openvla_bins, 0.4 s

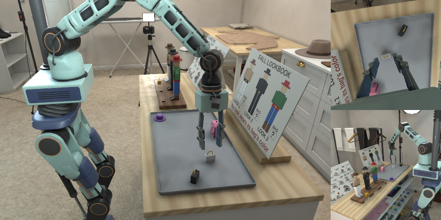R 158 110 882, 5 94 33, -97 13 -22, 51. Base. Camera 586, -2 -89 -45

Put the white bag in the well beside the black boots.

128 136 132 128 128 128 94 128 128 128
